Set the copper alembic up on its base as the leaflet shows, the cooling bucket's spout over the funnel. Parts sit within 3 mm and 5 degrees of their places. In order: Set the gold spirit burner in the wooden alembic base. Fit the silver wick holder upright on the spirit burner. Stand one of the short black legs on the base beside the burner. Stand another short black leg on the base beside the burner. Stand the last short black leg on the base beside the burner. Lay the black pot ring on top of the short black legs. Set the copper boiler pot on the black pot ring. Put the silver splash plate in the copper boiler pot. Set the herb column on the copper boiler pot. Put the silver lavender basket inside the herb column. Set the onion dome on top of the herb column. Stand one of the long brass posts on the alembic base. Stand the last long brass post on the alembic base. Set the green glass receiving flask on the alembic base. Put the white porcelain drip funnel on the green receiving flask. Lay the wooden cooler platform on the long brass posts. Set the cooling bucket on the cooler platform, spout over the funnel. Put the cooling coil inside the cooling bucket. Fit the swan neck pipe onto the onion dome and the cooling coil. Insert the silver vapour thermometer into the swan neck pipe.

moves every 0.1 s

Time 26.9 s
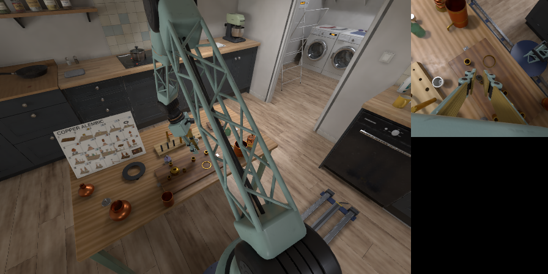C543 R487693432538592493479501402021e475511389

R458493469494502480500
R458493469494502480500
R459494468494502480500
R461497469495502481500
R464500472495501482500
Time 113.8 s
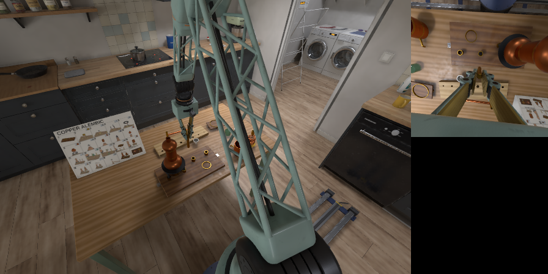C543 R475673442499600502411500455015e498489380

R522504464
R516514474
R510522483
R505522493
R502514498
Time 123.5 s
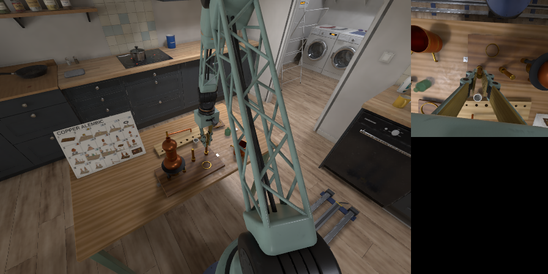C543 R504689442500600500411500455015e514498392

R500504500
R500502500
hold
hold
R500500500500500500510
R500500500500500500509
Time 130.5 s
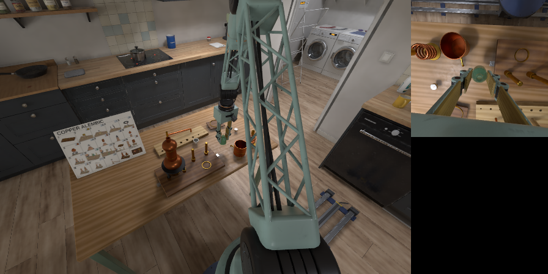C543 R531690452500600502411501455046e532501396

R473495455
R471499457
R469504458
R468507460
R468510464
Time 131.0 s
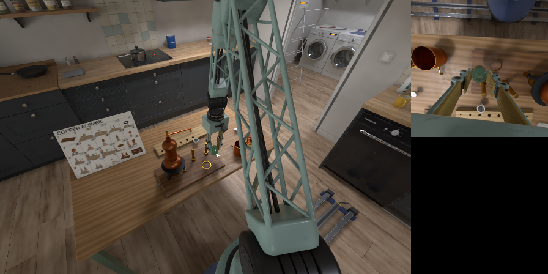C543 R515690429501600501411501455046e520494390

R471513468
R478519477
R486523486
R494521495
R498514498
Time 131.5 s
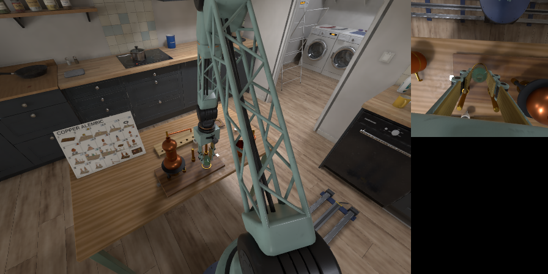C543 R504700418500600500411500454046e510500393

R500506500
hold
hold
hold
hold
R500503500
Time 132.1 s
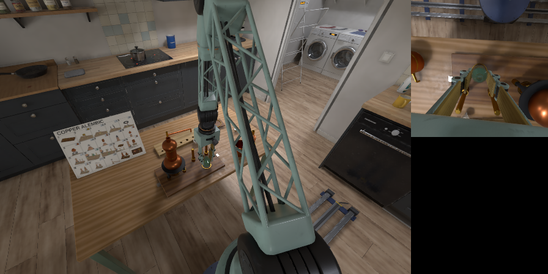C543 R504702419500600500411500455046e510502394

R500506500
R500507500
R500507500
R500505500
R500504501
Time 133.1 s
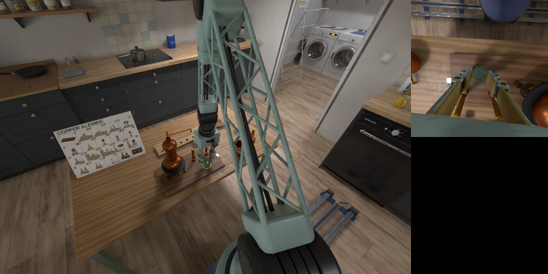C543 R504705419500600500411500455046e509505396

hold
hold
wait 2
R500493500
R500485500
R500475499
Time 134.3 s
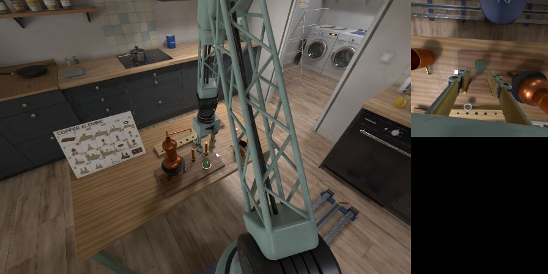C543 R503684423500600500411500454056e512488383

R486483541
R485494545500498500500
R484502546500498500500
R484506545501498500500
R485517542502498500500
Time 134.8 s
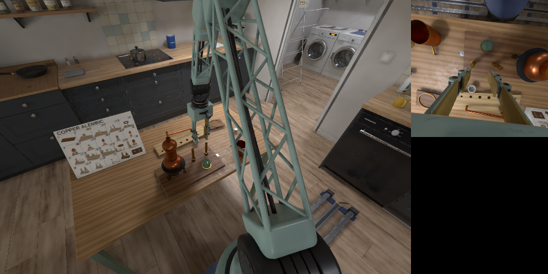C543 R495680446500600498413499451056e509494388

R486527540502498500500
R486534539502498501500
R486534538502498501500
R488530533
R490524527503499501500
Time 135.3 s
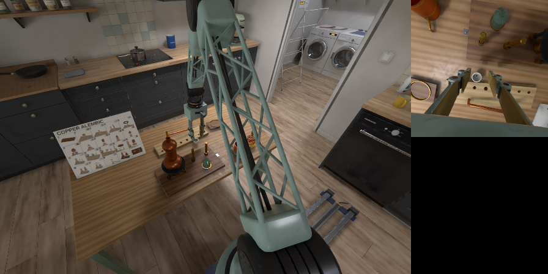C543 R489694464501600498415499448056e504514401

R493517519503499501500
R496511512
hold
R500502501
hold
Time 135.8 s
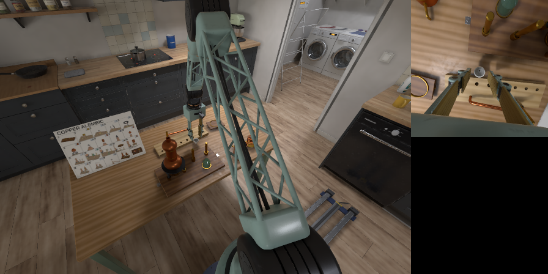C543 R486700472500600499415500447056e503520405

hold
hold
hold
hold
R500505500
R500511500
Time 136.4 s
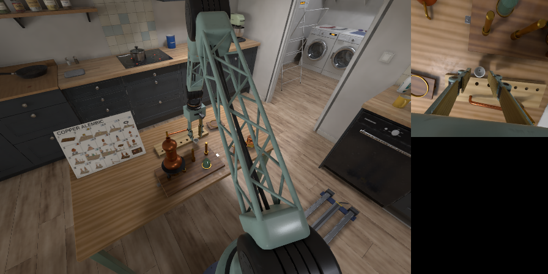C543 R486701472500600500415500447056e503520405

R500517500
R500518500
R500514500
R500509500
R500503500
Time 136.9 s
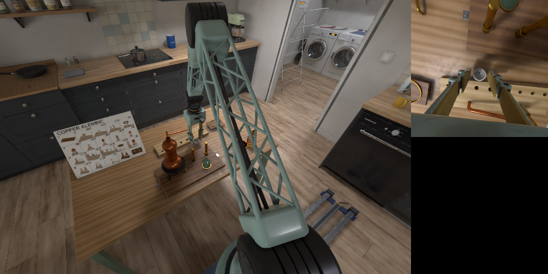C543 R486709472500600500415500447056e502526408

hold
hold
R500500500500500500476
hold
hold
hold
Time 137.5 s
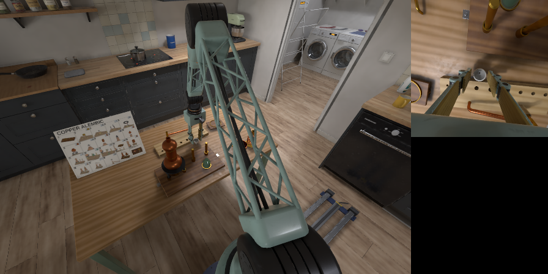C543 R486709472500600500415500447047e502526408

hold
hold
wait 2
R500493500500500500490
R500485500
R500472499
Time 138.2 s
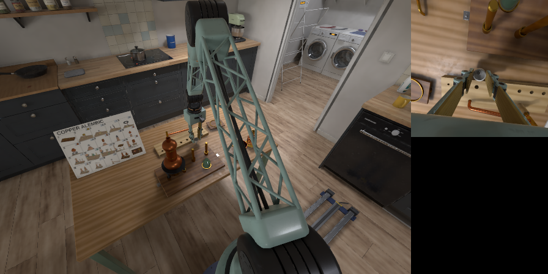C543 R486706472500600500415500447039e503524407

R501464497
R504460489
R507463478
R510465470
R512464466
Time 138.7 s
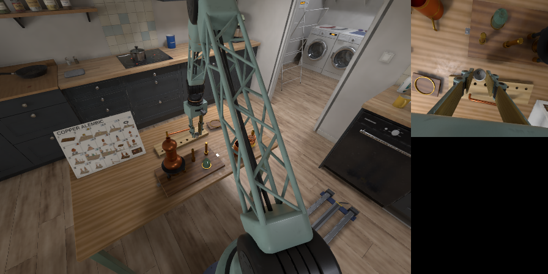C543 R489686463499600502415501447039e506505396

R513465464
R513468463
R514478461
R515489458
R516499456
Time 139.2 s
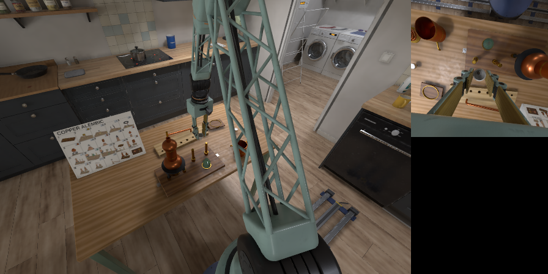C543 R496673443499600502415500447039e510487381

R516505455
R516512455
R515518459
R511523469
R507526481
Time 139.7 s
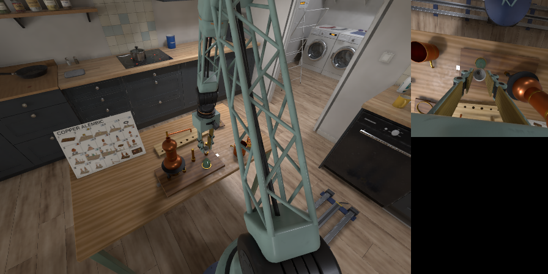C543 R503679421499600501415500447039e513484379

R503521492
R501513498
R500506500
hold
hold
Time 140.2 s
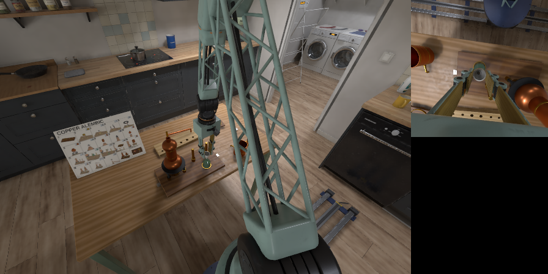C543 R504686419500600500415500447039e512489384

hold
hold
R500502499
R500505499
R500508500
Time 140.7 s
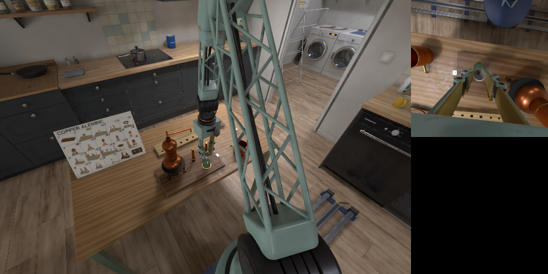C543 R504687419500600500415500447039e512490384

R500509500
R500509500
R500509500
R500507500
R500504500
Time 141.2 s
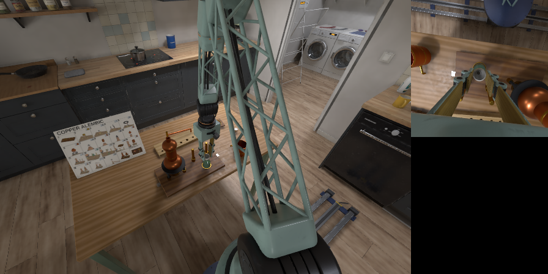C543 R504692418500600500415500447039e511493387

hold
hold
R500500500500500500510
R500500500500500500509
hold
hold
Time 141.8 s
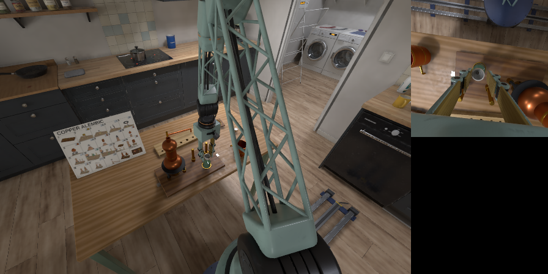C543 R504692419500600500415500447048e511494388

hold
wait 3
R500500500500500500488
hold
hold
hold
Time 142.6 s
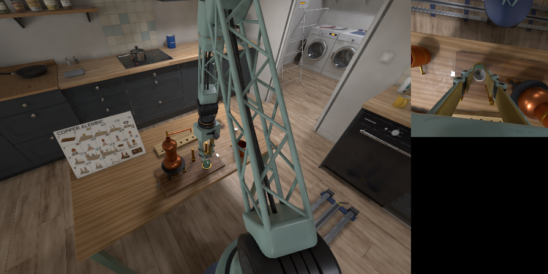C543 R504692419500600500415500447039e511494388

hold
R500500500500500500495
hold
hold
R500500500500500500510
R500500500500500500509
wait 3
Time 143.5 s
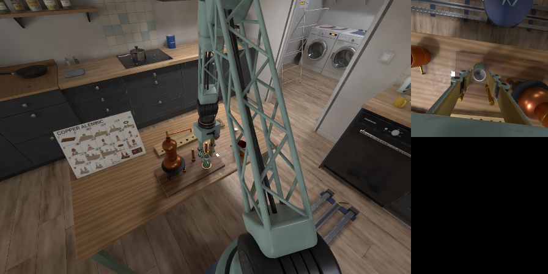C543 R504692419500600500415500447049e511494388

hold
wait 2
R500493500
R500485501
R500474503
R501468507500500500540
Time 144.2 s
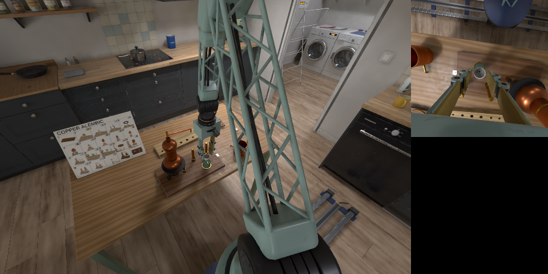C543 R504686419500600500415500447049e512489383

R504472518500501500540
R506482530499501500540
R507495544499502500540
R509502551500502500540
R510505554501502500540
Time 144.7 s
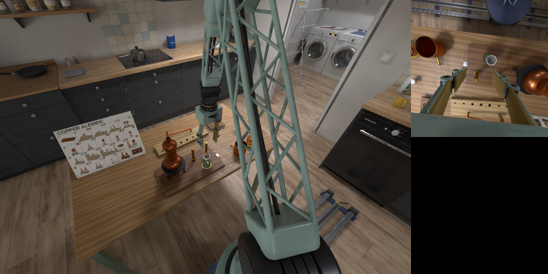C543 R508678437500600499414499449091e517488384

R510507554501502500540
R510508553501503499540
R509512553
R509516552502502500500
R510520551503502500500
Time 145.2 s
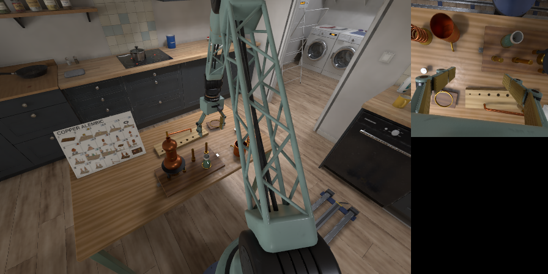C543 R513683465500600497412499453146e522503397

R510522551503502500500
R508522551503502500500
R509521552503503500500
R510521551
R509522551503502500500
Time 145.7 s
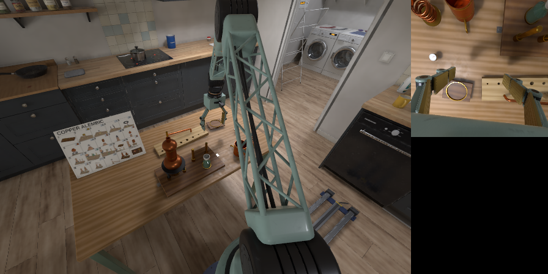C543 R518693491500600497410498456146e526525411

R509522551503502499500
R509522551503503499500
R509521549
R508519543504502500500
R506516535
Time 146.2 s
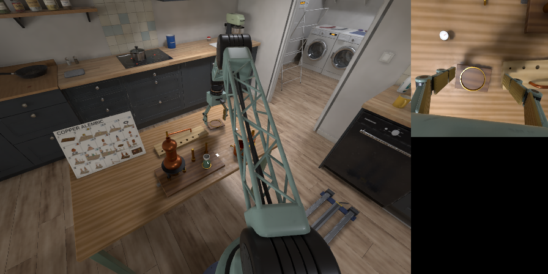C543 R523704517500600497408499460146e529552422

R504511524504501500500
R502508515503501500500
R500504506
hold
hold
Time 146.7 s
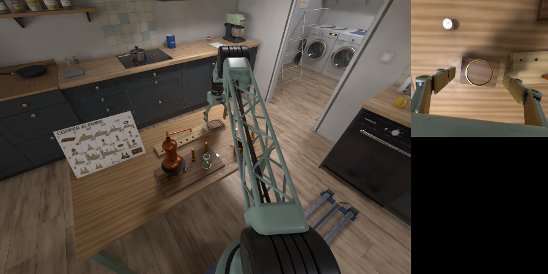C543 R524707524500600499408500461146e529560424

hold
R500500501
hold
hold
hold
R500504500
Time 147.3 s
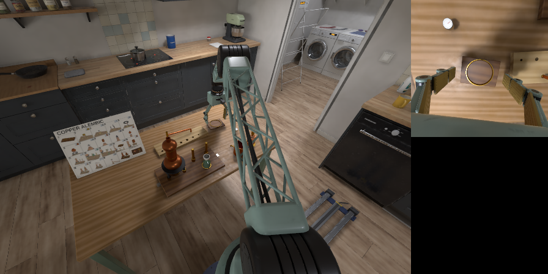C543 R524707524500600500408500461146e529559424

R500508500
R500513500
R499516500
R499516500
R500514500500500500476
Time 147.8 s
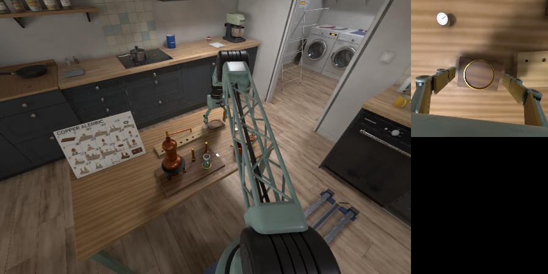C543 R524714524500600499408500461146e529564425

R500508501
R500504501
R500502500
hold
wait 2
R500502499501500500490
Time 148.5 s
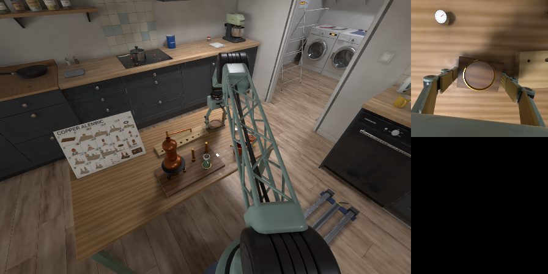C543 R524715524500600499408500461129e529566426

hold
hold
R500502500500500500500
hold
hold
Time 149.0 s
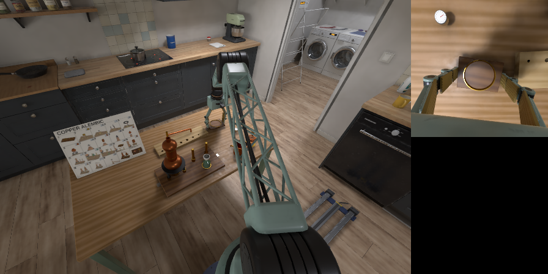C543 R524715524500600500408500461129e529566426

R500495500
R500487498
R496476489500499500500
R492470478
R488471465499498500500
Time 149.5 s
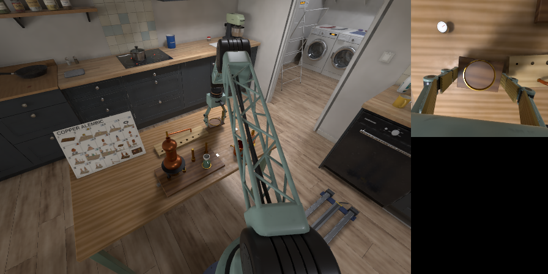C543 R522706518500600502408500460129e528554423

R486474456
R485477453498498500500
R484476452497497500500
R484476452496497500500
R484477452497498500500
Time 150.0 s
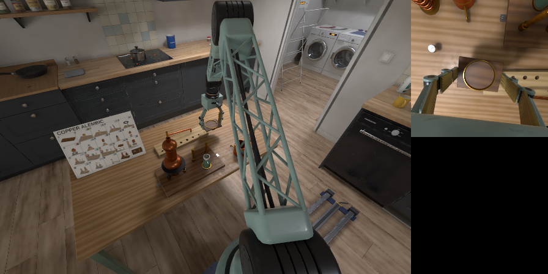C543 R514694495500600503410501456129e523525411

R484477452497498500500
R484477452497497500500
R484477452496497500500
R484477452497497500500
R484477453
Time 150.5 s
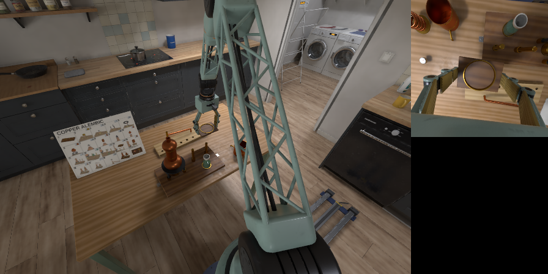C543 R504681467500600503412501452129e517504397

R484478452497498500500
R484479453497497500500
R484480453497497500500
R486488457497498500500
R488499463497498500500
